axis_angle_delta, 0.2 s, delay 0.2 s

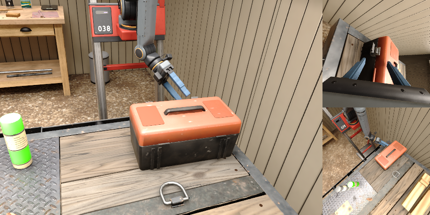R 514 104 160, 70 46 -55, 63 -3 77, 82. Camera 1423 -349 713, -80 31 -52, 32 94 7

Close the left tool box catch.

position: 0.8 6.2 1.1; rotation: 0.63 0.22 0.75 1.1
